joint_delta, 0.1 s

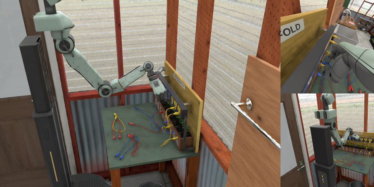R joints -2 27 92 -33 -100 87, 706 -88 260, 32 9 -94, 0 -100 -10, 0, tips 23 42 129, 25 66 131, 8 54 76, -13 52 67. Torso joints 832. Base. Camera 235 -1622 1121, 17 88 -45, 98 -20 -2

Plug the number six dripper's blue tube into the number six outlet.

R501503495500504503500t504523486i505478484m500500501r500500500 B500500500
